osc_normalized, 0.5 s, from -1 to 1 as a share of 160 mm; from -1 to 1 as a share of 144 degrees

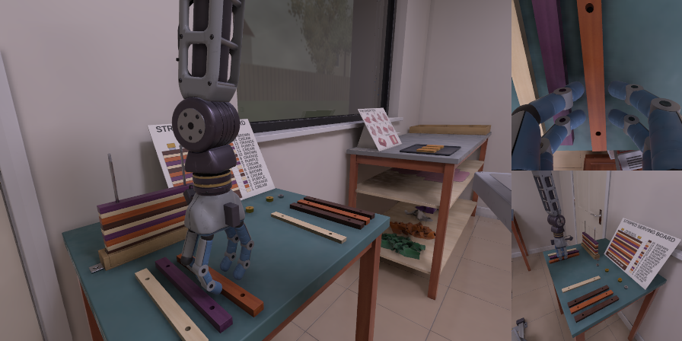R 630 37 867, -1 0 -100, -28 -96 0, 26, tips 19 -21 147, 18 21 147, -18 21 146, -18 -21 147. Base. Camera 385 331 1132, 48 -85 -23, -87 -49 -4

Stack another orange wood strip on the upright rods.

[0.005, 0.001, -0.067, 0.000, 0.000, 0.014, 0.59, 0.000, 0.000, 0.000, 0.000, 0.000, 0.000, 0.000, 0.000, 0.000, 0.000, 0.000, 0.000, 0.000, 0.000, 0.000]
